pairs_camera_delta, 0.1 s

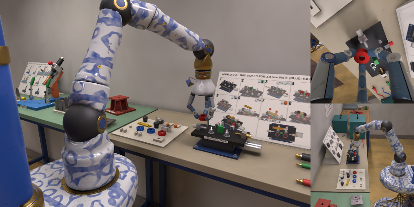R 188 46 846, 7 95 32, 100 -5 -5, 31, tips 0 -23 146, 19 11 145, -21 12 146. Base. Camera 389, -2 -97 -26

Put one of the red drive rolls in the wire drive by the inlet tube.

position x=+28 y=+18 z=-12 rotation rx=-3.0 ry=-0.8 rz=+2.9 grip=-15 thumb thumb_x=+0 thumb_y=+15 thumb_z=-7 index index_x=-17 index_y=-9 index_z=-9 middle middle_x=+19 middle_y=-12 middle_z=-10 | base forward=+0 left=+0 turn_left=+0.0
